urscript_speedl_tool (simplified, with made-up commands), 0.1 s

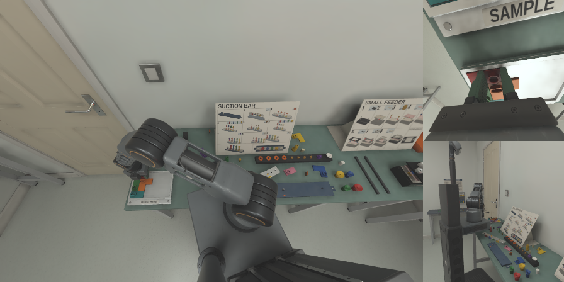R -356 755 277, 0 100 0, 100 0 4, 28. Base. Camera 785, 0 84 54, 100 0 0

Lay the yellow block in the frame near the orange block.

speedl(in_tool([0.004, 0.008, -0.049, 0.00, 0.00, 0.00]), a=5)
rq_move(179)
set_base([0.000, 0.000, 0.00])
